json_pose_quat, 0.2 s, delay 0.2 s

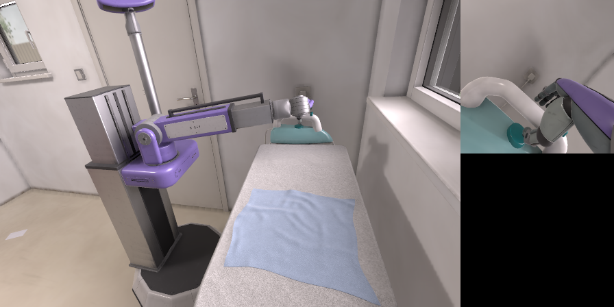R 649 299 985, 6 56 -83, 6 83 56, 56, tips 15 12 122, 21 83 123, 4 82 123, -13 83 119, -27 84 106. Camera 670 -768 1337, -31 84 -44, 95 29 -12
{"arm": {"position": [0.649, 0.299, 0.985], "rotation": [0.018, 0.037, 0.956, 0.291], "gripper": 0.056, "thumb": [0.015, 0.012, 0.122], "index": [0.021, 0.083, 0.123], "middle": [0.004, 0.082, 0.123], "ring": [-0.013, 0.083, 0.119], "little": [-0.027, 0.084, 0.106]}}

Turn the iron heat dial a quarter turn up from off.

{"arm": {"position": [0.661, 0.301, 0.990], "rotation": [0.022, 0.055, 0.942, 0.332], "gripper": 0.055, "thumb": [0.015, 0.013, 0.122], "middle": [0.005, 0.082, 0.123], "little": [-0.027, 0.084, 0.105]}}
